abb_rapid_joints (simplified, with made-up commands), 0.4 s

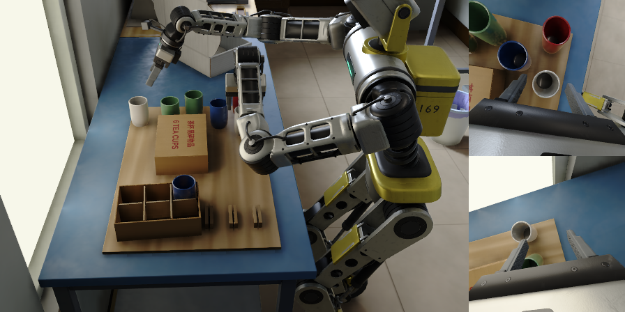R joints 73 34 -58 68 -124 77 24, 660 -257 143, 50 2 -87, 5 -100 1, 77. L joints 63 -4 -67 92 -118 91 -1, 370 -160 107, 4 -38 -92, -100 -9 0, 77. Torso joints 369. Base. Camera 335 1071 860, 4 -79 -61, -100 -6 1
T_ROB_R: MoveAbsJ [73.1,33.8,-58.0,67.9,-124.5,77.3,24.0], v10, fine, tool0;
T_ROB_R: g_MoveTo 77.4;
T_ROB_L: MoveAbsJ [62.9,-3.6,-66.8,92.0,-118.4,90.6,-0.9], v10, fine, tool0;
T_ROB_L: g_MoveTo 76.7;
Set_torso [369.3];
Set_base [0.0,0.0,0.0];

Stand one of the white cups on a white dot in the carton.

T_ROB_L: MoveAbsJ [61.0,-2.8,-68.7,91.5,-119.7,88.1,-2.3], v60, fine, tool0;
Set_base [-0.1,0.0,0.0];
